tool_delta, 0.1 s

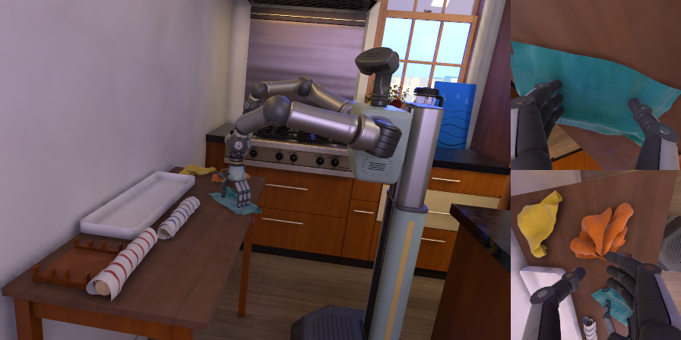R -57 393 1714, -23 97 3, 96 23 -14, 31, tips 0 -25 145, 23 23 146, 0 23 147, -23 23 146. L -48 527 1441, 0 100 0, -73 0 69, 99, tips 0 60 145, 23 -58 147, 0 -58 147, -23 -58 147. Base. Camera 545, 2 27 96, 100 -8 0

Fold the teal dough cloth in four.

R500500500500500500499t500500500i500500500m500500500r500501500 L502497501500500488501t500500500i500500500m500500500r500500500 B500500500
